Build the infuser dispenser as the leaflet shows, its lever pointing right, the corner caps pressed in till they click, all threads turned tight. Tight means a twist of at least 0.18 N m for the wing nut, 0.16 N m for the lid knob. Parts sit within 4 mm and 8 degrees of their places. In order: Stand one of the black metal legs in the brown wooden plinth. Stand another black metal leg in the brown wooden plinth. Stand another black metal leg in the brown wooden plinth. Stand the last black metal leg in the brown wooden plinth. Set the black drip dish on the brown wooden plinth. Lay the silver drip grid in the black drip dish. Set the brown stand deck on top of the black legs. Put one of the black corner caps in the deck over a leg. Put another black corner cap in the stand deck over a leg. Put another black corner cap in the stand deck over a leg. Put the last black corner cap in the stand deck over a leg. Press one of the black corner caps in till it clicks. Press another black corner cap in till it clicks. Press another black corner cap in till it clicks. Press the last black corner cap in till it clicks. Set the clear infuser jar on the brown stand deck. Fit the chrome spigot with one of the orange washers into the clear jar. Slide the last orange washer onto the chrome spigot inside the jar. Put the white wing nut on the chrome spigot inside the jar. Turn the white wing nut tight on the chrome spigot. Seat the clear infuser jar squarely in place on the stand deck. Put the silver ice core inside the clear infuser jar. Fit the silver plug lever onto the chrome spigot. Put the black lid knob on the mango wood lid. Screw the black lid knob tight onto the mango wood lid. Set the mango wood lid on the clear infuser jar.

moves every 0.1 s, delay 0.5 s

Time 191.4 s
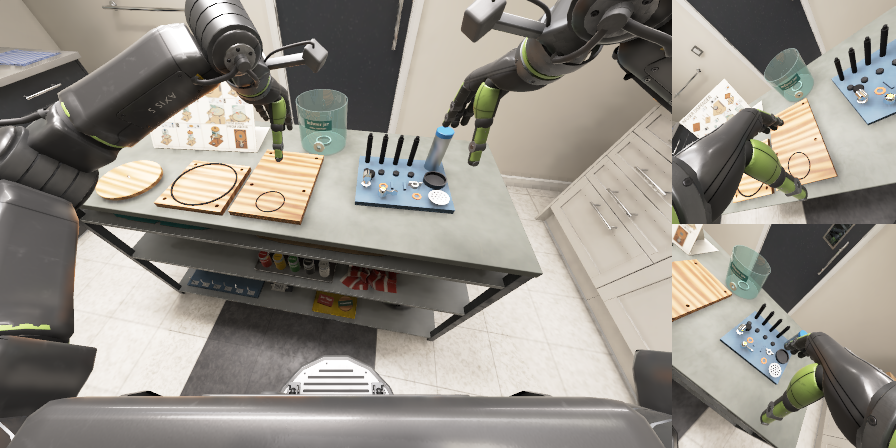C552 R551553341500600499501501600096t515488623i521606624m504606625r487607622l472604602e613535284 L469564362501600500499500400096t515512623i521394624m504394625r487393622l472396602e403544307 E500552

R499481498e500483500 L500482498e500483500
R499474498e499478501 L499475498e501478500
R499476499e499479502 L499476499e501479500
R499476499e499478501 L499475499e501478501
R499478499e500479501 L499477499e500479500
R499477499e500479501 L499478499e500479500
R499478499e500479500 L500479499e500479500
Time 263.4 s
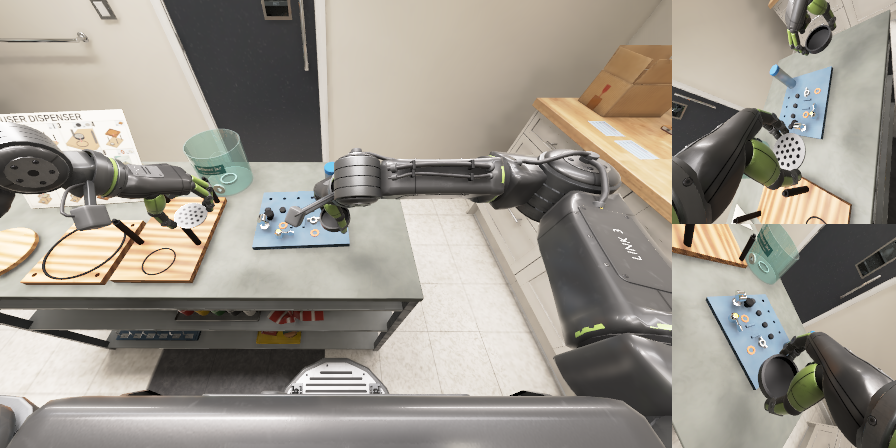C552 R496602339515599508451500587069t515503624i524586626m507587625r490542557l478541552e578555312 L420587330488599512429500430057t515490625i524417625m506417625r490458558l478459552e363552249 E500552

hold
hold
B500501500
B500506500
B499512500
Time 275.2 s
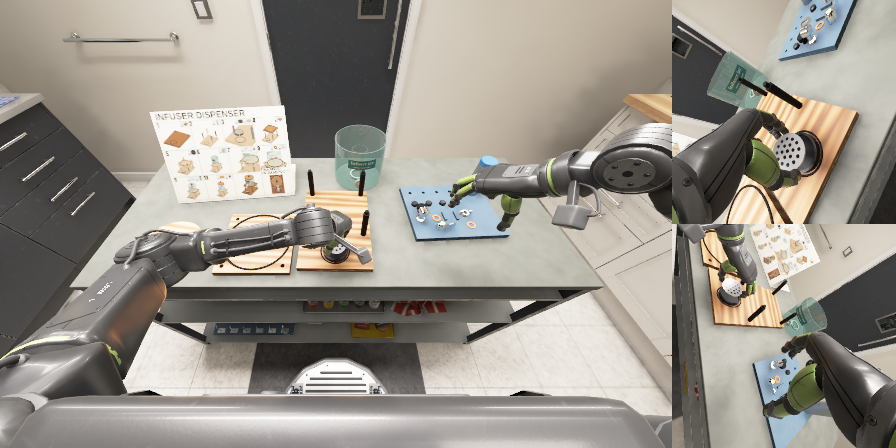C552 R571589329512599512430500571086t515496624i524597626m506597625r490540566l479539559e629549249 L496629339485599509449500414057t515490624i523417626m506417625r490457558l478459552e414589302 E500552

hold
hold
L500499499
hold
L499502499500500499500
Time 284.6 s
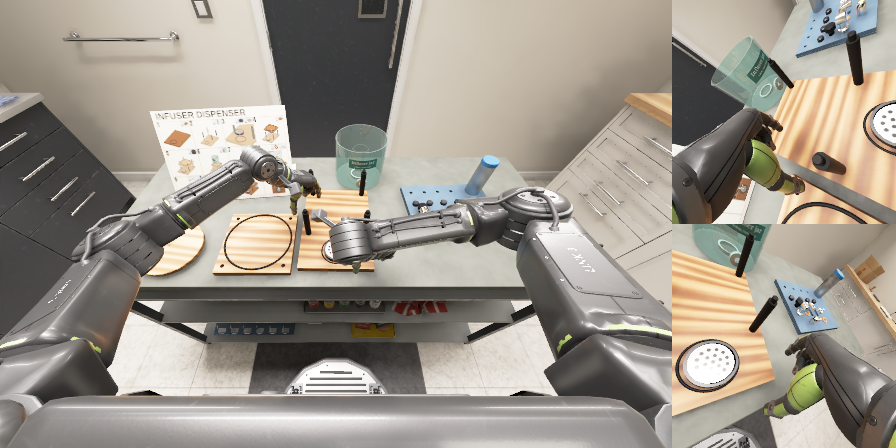C552 R518628326499600500571500571058t515497624i515596625m506544574r490540566l478539559e573570309 L474626374500600500429500429058t515503624i515404626m506457574r490460566l479461559e404581301 E500552

B492559500
B492558500
B493554500
B494547500
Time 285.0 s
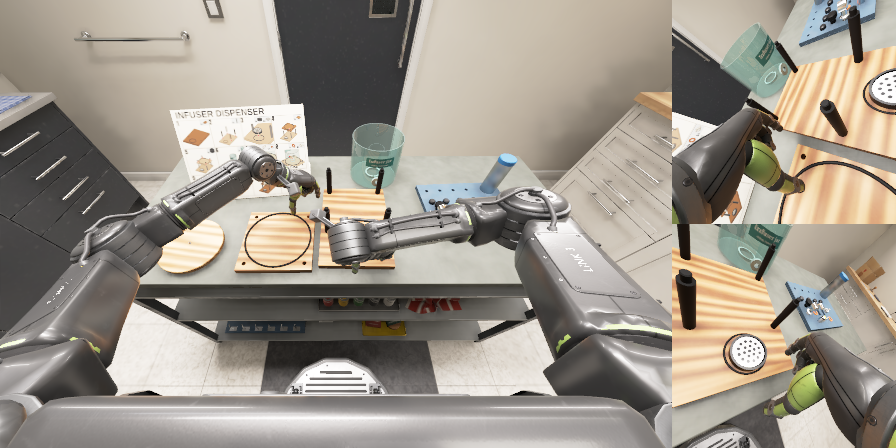C552 R518628326500600500571500571058t515497624i515596625m506544574r490540566l478539559e574570310 L474626375501600500430500429058t515503624i515404626m506457574r490460566l479461559e405581301 E500552

B495540501
B496530501
B497519500
hold
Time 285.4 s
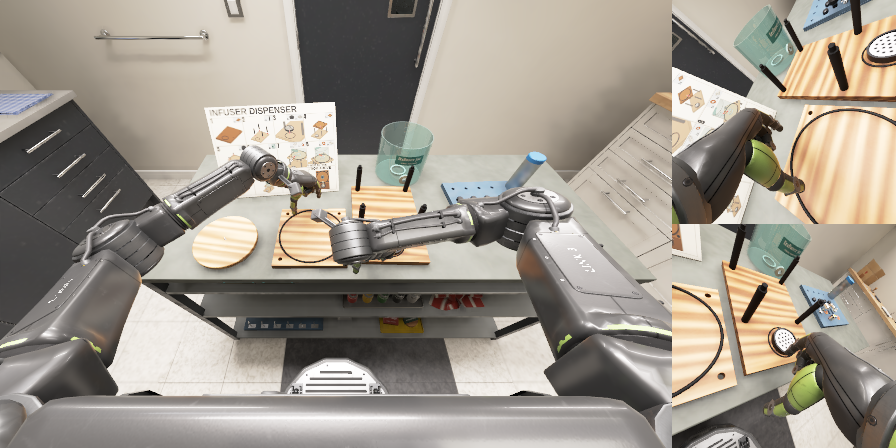C552 R519628326500600500571500571058t515497624i515596625m506544574r490540566l478539559e576570310 L475627375501600500429501429058t515503624i515404626m506457574r490460566l479461559e407581302 E500552

hold
hold
hold
hold
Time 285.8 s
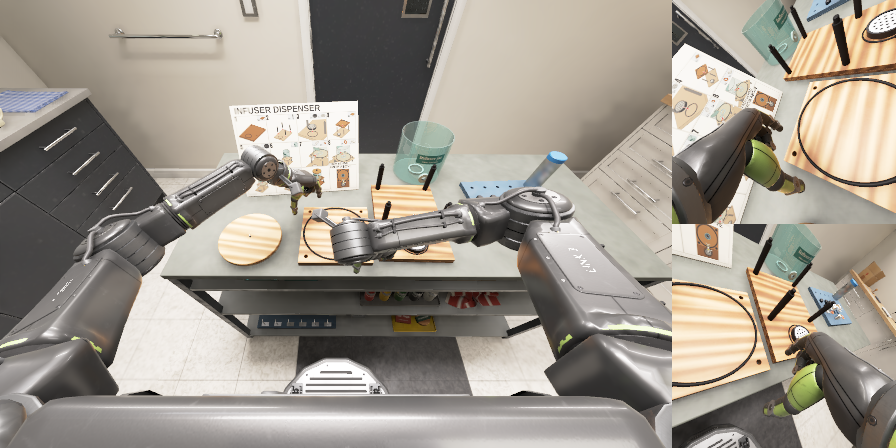C552 R519628326500600500571500571058t515497624i515596625m506544574r490540566l478539559e577570309 L476627375501600500429501429058t515503624i515404626m506457574r490460566l479461559e408581302 E500552

hold
hold
hold
hold
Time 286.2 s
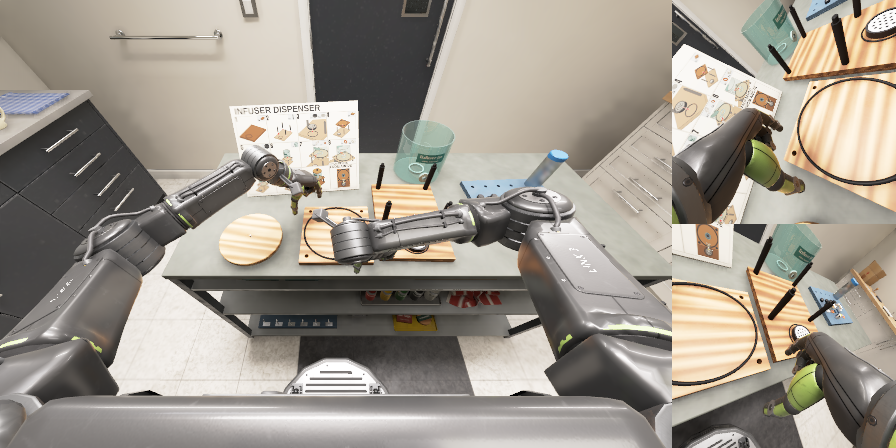C552 R518628326500600500571500571058t515497624i515596625m506544574r490540566l478539559e574570309 L474626375500600500429500429058t515503624i515404626m506457574r490460566l479461559e405581301 E500552

R501506499e499495502
R501513499e497492503
R501519498500501500500e496494503
R501523498e495499502
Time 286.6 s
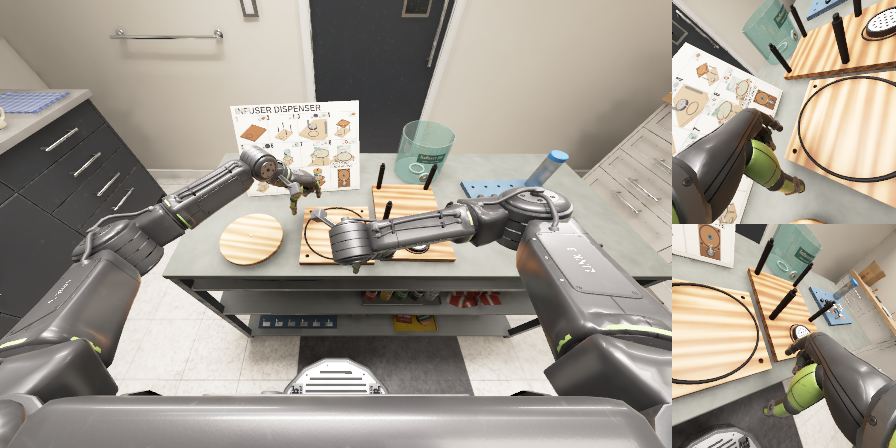C552 R518628326500600500571500571058t515497624i515596625m506544574r490540566l478539559e575570310 L475626375501600500430501429058t515503624i515404626m506457574r490460566l479461559e406581301 E500552

R501522498e495505500
R501518498e497507499
R501514499
R501512499
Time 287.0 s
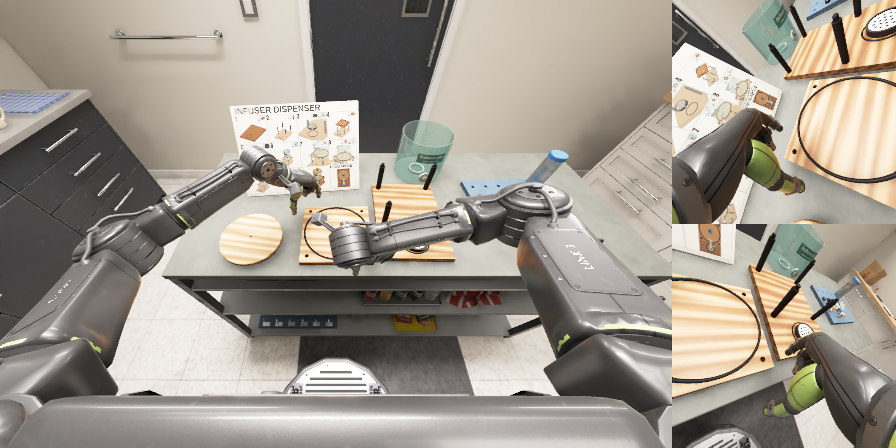C552 R518633326500600500571500571058t515497624i515596625m506544574r490540566l478539559e574568310 L474626375501600500429500429058t515503624i515404626m506457574r490460566l479461559e406581301 E500552

R498509499
R495507499
R493504499
R491501499
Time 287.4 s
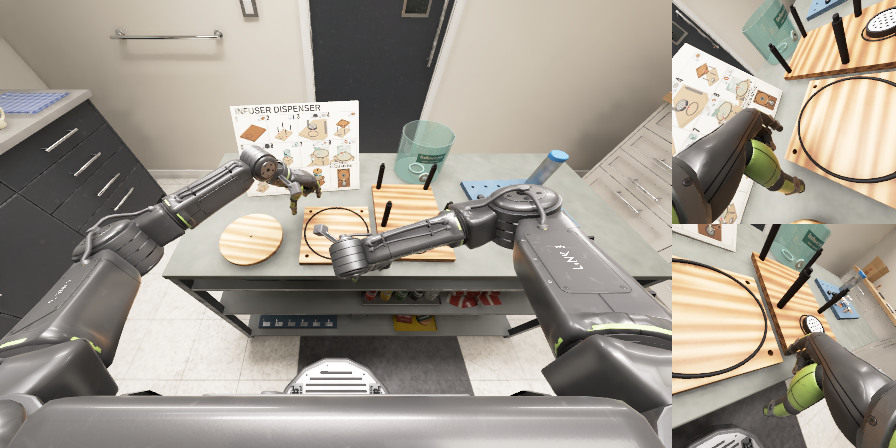C552 R519643325500600500571500570058t515497624i515596625m506544574r490540566l478539559e572571310 L475626375501600500429500429058t515503624i515404626m506457574r490460566l479461559e406581301 E500552

R491499499
R493499499i502498501
R496499499
Ri502497501
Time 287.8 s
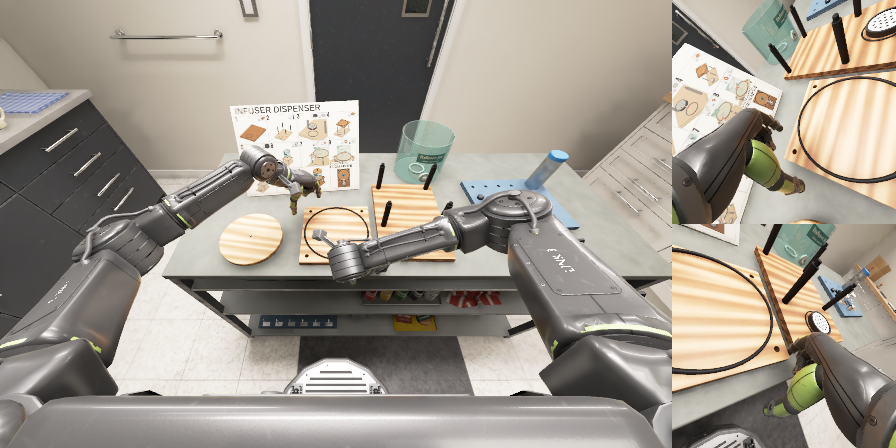C552 R517645325500600500571500570059t515497624i514598625m506544574r490540566l478539559e570573310 L474626375500600500429500429058t515503624i515404626m506457574r490460566l479461559e406581301 E500552

Ri502497501
Ri502497501
hold
hold
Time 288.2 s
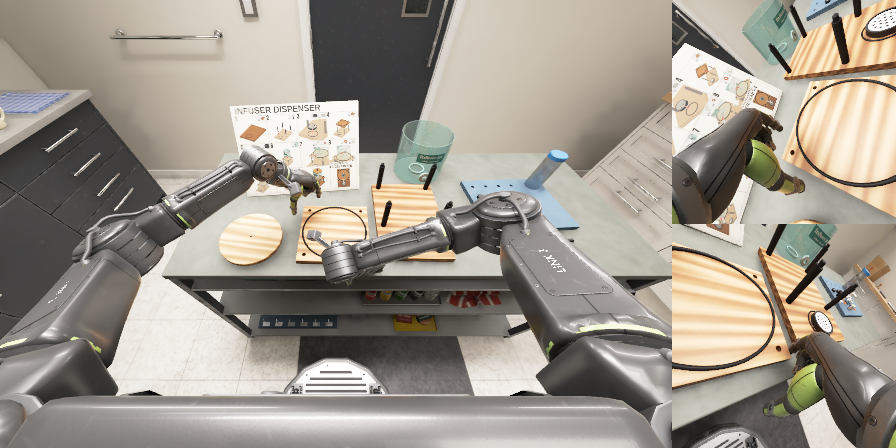C552 R514646325500600500571500570059t515497624i514598625m506544574r490540566l478539559e568574311 L474626375500600500429500429058t515503624i515404626m506457574r490460566l479461559e406581301 E500552

hold
R501500502500502500500i500499500 L500502505500501500500
R502500505500503500500 L499506511500503500500
R504500508500503500500i499501500 L499512517500504500500
R504499511501503500500 L500516519500504501500
